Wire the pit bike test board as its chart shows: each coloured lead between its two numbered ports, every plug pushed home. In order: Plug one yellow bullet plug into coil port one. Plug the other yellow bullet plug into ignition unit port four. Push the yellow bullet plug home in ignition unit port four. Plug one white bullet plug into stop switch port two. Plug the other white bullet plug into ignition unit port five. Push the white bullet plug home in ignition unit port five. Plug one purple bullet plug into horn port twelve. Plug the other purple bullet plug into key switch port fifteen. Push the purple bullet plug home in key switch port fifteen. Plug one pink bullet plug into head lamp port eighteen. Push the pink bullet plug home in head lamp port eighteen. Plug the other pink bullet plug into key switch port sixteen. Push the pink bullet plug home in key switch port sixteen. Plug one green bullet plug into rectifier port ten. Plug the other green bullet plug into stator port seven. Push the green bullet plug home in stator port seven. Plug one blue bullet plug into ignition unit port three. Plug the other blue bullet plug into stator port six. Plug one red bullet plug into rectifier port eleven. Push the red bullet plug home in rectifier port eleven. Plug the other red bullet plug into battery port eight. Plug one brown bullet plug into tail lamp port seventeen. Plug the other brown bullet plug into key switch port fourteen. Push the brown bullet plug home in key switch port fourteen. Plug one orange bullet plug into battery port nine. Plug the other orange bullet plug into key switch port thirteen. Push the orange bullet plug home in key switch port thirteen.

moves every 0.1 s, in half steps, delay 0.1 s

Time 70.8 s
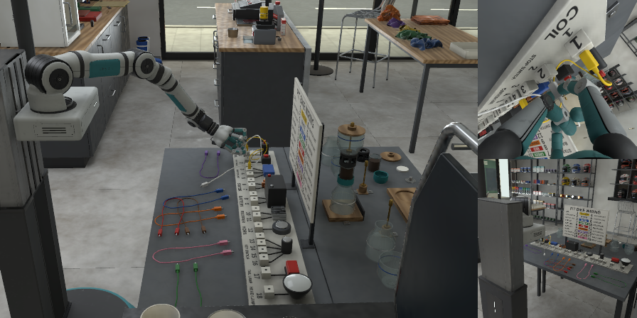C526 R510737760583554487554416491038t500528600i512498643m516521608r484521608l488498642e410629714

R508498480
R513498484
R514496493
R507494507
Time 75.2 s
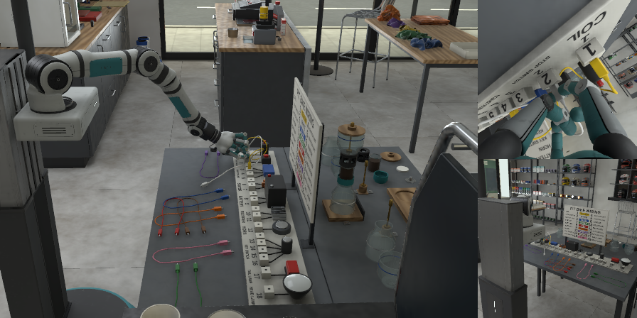C526 R513741758583555507554416504038t500528599i512500643m516521608r484521608l488501642e415626710

Ri505497500l495496500
Ri505497500l495497500
Ri506497502l494496503
Ri503498503l498498503
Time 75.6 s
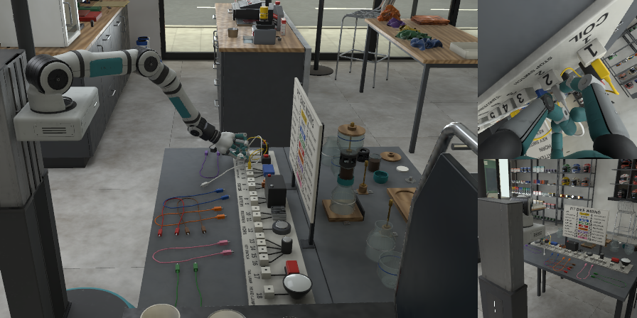C526 R513741758583555507555416504038t500528599i519495643m516521608r484521608l481496642e415626710

Ri499499502l501499502
Ri498499502l502499502
Ri499499502l501499502
Rl500499502
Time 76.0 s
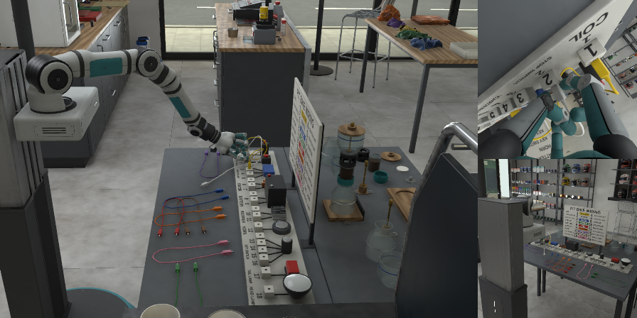C526 R513741758583555507555416504038t500528599i519494646m516521608r484521608l481494645e415626710

hold
hold
R489490498498500501500
R478482495497498502500
R462466494489496505500
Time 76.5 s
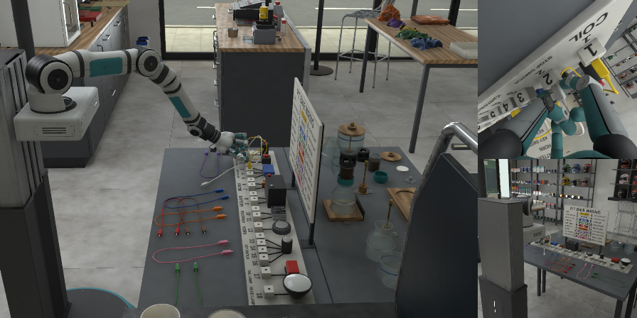C526 R512741758583555507555417504038t500528600i519494647m516521608r484521608l481494646e415625710

R449456488481498508500
R447458478467500508500
R453470469456502510500
R463480462451504513500
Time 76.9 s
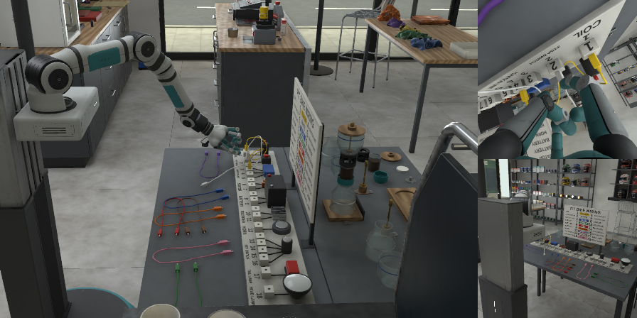C526 R503733755581559500558421518038t500528599i519493647m516521608r484521608l481494646e412612713

R468488459452504518500
R474490460456506524500
R475492462459506529500
R476494461465506535500
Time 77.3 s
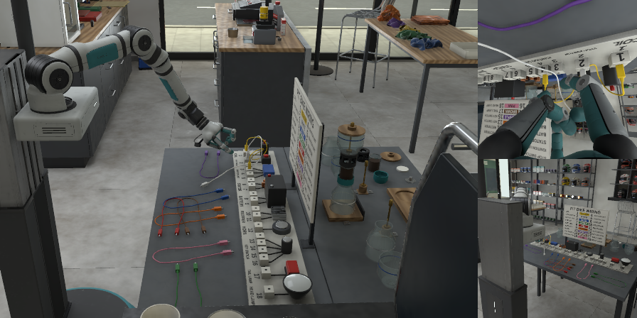C526 R495730745570566474570443543038t500528600i519493647m516521608r484521608l481494646e409608714

R476496461469506540500
R479496461475504545500
R478498459481502551500
R480498458489502555500
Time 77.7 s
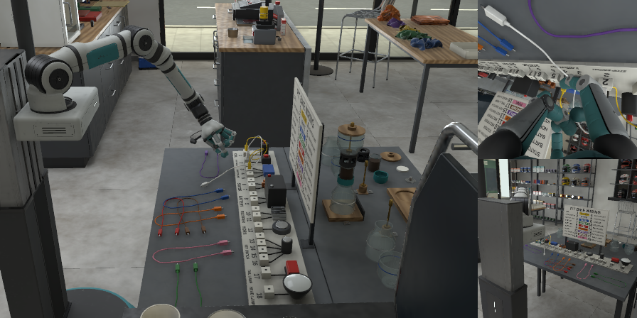C526 R491730737551575458582472550038t500528599i519493647m516521608r484521608l481494646e411608713

R481500457497500557500
R480504456505498559500
R480508456513498559500
R481516457519496557500
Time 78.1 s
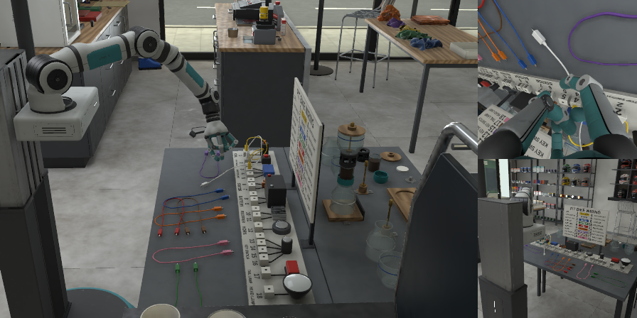C526 R486731728517588455585510551038t500528600i519493647m516521608r484521608l481494646e417608706

R484522458524496554500
R487526466524496544500
R490526473524496532500
R492518481518498519500
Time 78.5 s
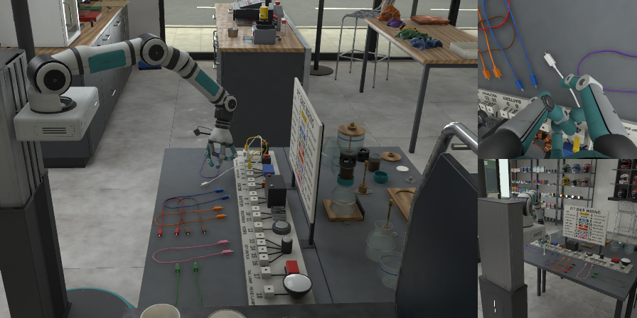C526 R481737720480593470574534558038t500528599i519493647m516521608r484521608l481494646e426615695

R494510487510500512500
R496504493
R497500495501500502500
R498498497
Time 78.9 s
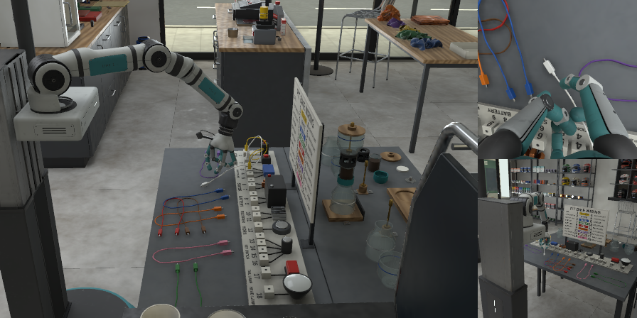C526 R480739718473593476571536561038t500528600i519493647m516521608r484521608l481494646e428616693

hold
R496500498
R489506491498500504500
R481514482494500509500
R473526474489500512500
